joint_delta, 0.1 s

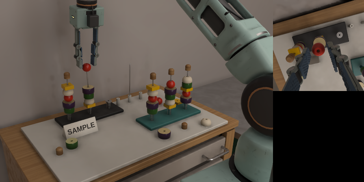R joints -7 46 0 54 0 73 4, 693 81 226, 12 1 -99, 6 -100 0, 41. Torso joints 435. Base. Camera -242 476 517, 78 -50 -37, -54 -84 0

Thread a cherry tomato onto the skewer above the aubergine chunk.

R502553501378502609499500 B500500500
